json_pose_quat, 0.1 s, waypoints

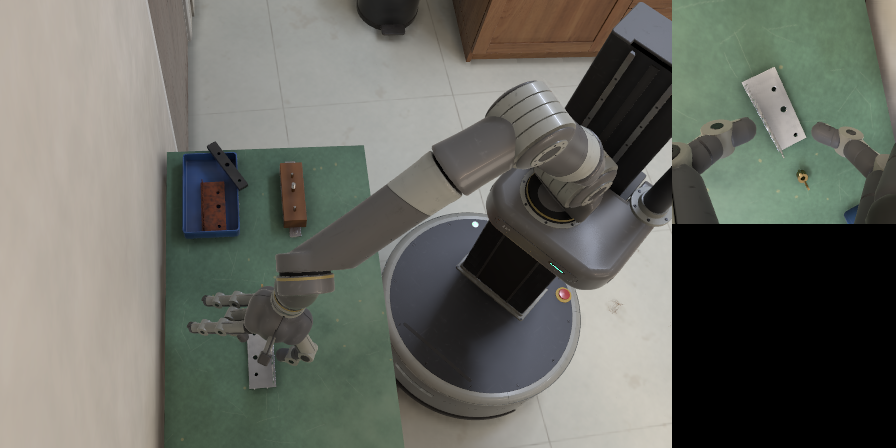R 679 -217 914, 25 -9 -96, 34 -92 18, 56, tips 0 -40 164, 30 125 157, 0 39 166, -30 125 157. Base. Camera 962 74 2207, -39 -25 -89, -67 74 8
{"arm": {"position": [0.679, -0.217, 0.914], "rotation": [0.069, 0.974, 0.184, 0.116], "gripper": 0.056, "thumb": [0.000, -0.040, 0.164], "index": [0.030, 0.125, 0.157], "middle": [0.000, 0.039, 0.166], "ring": [-0.030, 0.125, 0.157]}, "base": [0.000, 0.000, 0.000]}

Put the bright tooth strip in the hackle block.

{"arm": {"position": [0.679, -0.218, 0.916], "rotation": [0.094, 0.933, 0.328, 0.115]}, "base": [0.000, 0.000, 0.001]}
